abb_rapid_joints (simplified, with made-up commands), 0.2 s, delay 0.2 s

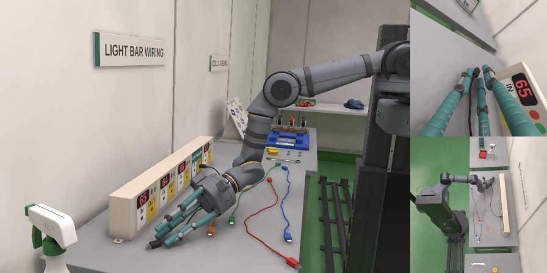R joints 39 46 98 73 -33 -72 117, 438 -604 26, 75 -53 -40, 33 -23 92, 30. Torso joints 815. Base. Camera 1197 -297 442, -94 -27 -21, -28 96 4
MoveAbsJ [38.8,45.8,98.2,73.0,-32.7,-71.9,117.4], v10, fine, tool0;
g_MoveTo 29.7;
Set_torso [815.4];
Set_base [0.0,0.0,0.0];

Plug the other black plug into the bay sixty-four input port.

MoveAbsJ [39.3,45.0,99.4,71.4,-32.5,-71.4,117.4], v40, fine, tool0;
Set_base [-0.1,0.0,0.0];
